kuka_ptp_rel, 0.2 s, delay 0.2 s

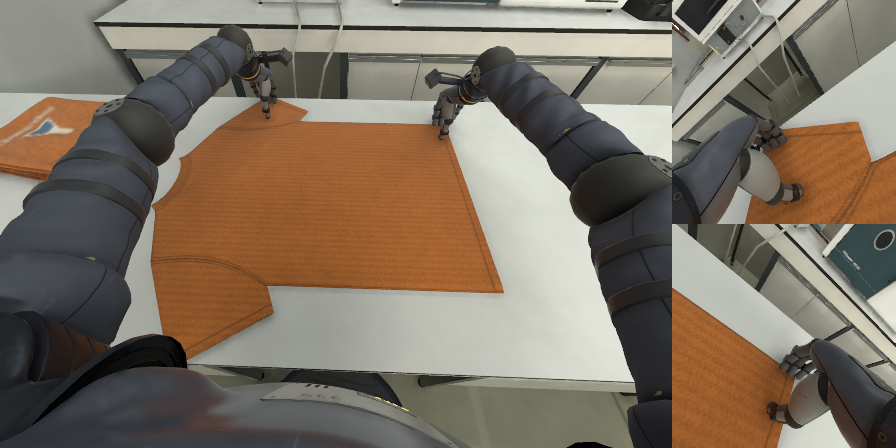R joints 84 13 -78 40 67 -57 18, 781 -134 15, 0 -1 -100, 98 18 0, 47, tips 15 16 124, 21 78 125, 4 78 125, -12 79 122, -27 81 110. L joints 84 28 -77 34 67 -55 19, 784 357 16, 0 1 -100, -98 -17 0, 62, tips 15 -8 125, 21 -86 125, 4 -86 125, -12 -86 122, -28 -88 109. Torso joints 635. Base. Head 12 55. Camera 118 15 436, 56 12 -82, 21 -98 0

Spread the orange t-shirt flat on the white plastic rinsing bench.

R: PTP_REL {A1 -0.07, A2 0.06, A3 -0.03, A4 0.16, A5 -0.07, A6 0.02, A7 0.12}
R: GRIP(48.3)
L: PTP_REL {A1 -0.14, A2 0.22, A3 0.01, A4 0.29, A5 -0.04, A6 0.06, A7 0.10}
L: GRIP(42.9)
L: SET_thumb({thumb_x 0.1, thumb_y -1.0, thumb_z -0.2})
L: SET_index({index_x 0.0, index_y 1.2, index_z 0.0})
L: SET_middle({middle_x 0.0, middle_y 2.1, middle_z -0.1})
L: SET_ring({ring_x 0.0, ring_y 2.9, ring_z 0.0})
L: SET_little({little_x 0.1, little_y 2.6, little_z 0.1})
